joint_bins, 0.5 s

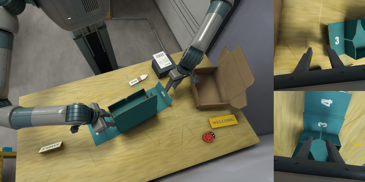R joints 53 38 -72 109 -111 76 -27, 531 -105 75, 1 31 -95, -100 -3 -2, 48. L joints 84 55 -117 110 84 -49 56, 514 273 61, 0 -25 -97, 3 -97 25, 50. Torso joints 809. Base. Camera 769 -34 836, -39 15 -91, 45 89 -5

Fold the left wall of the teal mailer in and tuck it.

128 128 128 129 128 128 129 95 140 119 133 151 112 119 166 100 128 128 128 128
